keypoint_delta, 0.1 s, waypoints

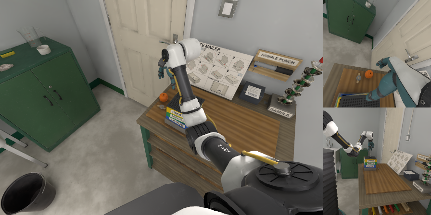R 28 456 567, 1 100 -4, -54 3 84, 91, tips 15 -6 124, 24 100 126, 6 100 126, -10 40 66, -21 39 60. Base. Head -24 49. Camera 694, 0 76 65, 100 0 0

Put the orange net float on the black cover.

R487604581450504494546498520t500500500i500500500m500500500r500500499l500500499 B500500500 E502499
